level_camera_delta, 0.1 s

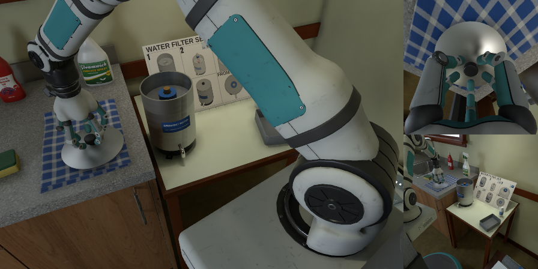R -332 519 548, 0 100 0, 100 0 8, 48, tips 0 -32 147, 31 -10 147, 19 26 146, -19 26 147, -31 -10 146. Base. Camera 741, -2 69 72, 100 4 0

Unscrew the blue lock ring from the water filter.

R502459502500510500517t500490500i510497500m506508500r494509500l490497500 B500500500
